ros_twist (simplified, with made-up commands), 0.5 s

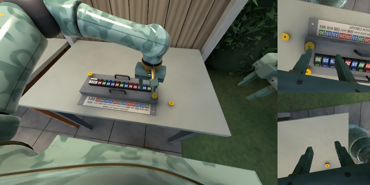R 404 -366 204, 1 1 -100, -99 -11 -1, 51. L 403 9 143, -2 1 -100, 6 100 1, 53. Base. Head 9 56. Camera 140 11 491, 55 9 -83, 15 -99 0

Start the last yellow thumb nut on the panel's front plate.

right_twist: {linear: {x: -0.020, y: -0.057, z: 0.009}, angular: {x: 0.00, y: 0.00, z: 0.00}}
right_gripper: {position: 0.051}
left_twist: {linear: {x: 0.008, y: -0.235, z: -0.073}, angular: {x: 0.00, y: -0.01, z: 0.00}}
left_gripper: {position: 0.049}
cmd_vel: {linear: {x: 0.000, y: 0.000}, angular: {z: 0.000}}
head: {pan: 0.00, tilt: 0.00}
